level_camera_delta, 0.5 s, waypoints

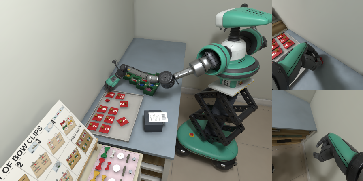R 766 624 1585, 0 100 0, -59 0 81, 10, tips 15 29 124, 15 65 126, 6 44 74, -10 40 66, -22 39 59. L -225 901 1119, -31 91 29, 70 1 71, 5, tips 15 -32 124, 16 -61 125, 6 -43 74, -10 -40 66, -22 -39 60. Base. Camera 928, 0 64 77, 100 0 0

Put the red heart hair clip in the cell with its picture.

R500500500500500500501t500500500i500500500m500500500r500500499l500500499 L501502500500500500495t500496500i500504500m500500500r500500500l500500500 B500500500
